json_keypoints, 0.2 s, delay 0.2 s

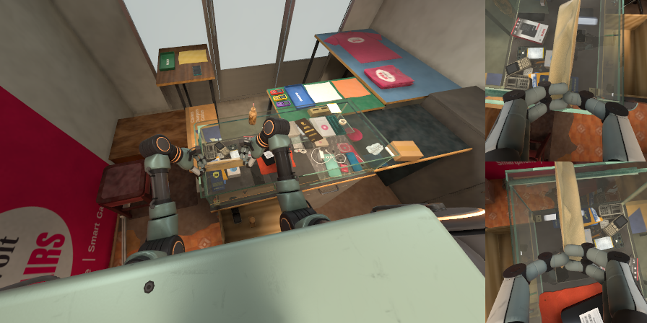R 499 -88 382, 10 47 -88, 99 -7 7, 0, tips 0 -5 128, 12 6 130, -12 5 129. L 500 85 382, 12 -49 -86, -99 -9 -9, 0, tips 0 5 128, 12 -6 131, -12 -5 129. Base. Camera 121 -13 997, 51 -10 -85, -19 -98 0
{"right": {"points": [487.4, -143.7, 486.9, 489.2, -86.9, 380.8, 509.1, -88.3, 382.3], "thumb": [0.0, -5.1, 127.8], "index": [11.5, 5.9, 130.3], "middle": [-11.5, 5.3, 129.2]}, "left": {"points": [485.9, 143.7, 485.4, 490.3, 84.0, 380.8, 510.2, 85.7, 382.6], "thumb": [0.0, 4.6, 128.0], "index": [11.5, -5.8, 130.9], "middle": [-11.5, -4.9, 129.4]}, "base": [0.0, 0.0, 0.000]}

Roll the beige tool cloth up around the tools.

{"right": {"points": [433.5, -149.9, 454.2, 455.3, -88.7, 352.9, 474.6, -91.5, 357.3], "thumb": [0.0, -11.3, 131.0], "index": [11.5, 12.7, 133.5], "middle": [-11.5, 13.1, 133.5]}, "left": {"points": [433.6, 150.0, 452.5, 456.3, 85.8, 353.1, 475.5, 88.9, 357.6], "thumb": [0.0, 11.6, 131.0], "index": [11.5, -11.7, 132.9], "middle": [-11.5, -12.8, 133.4]}}
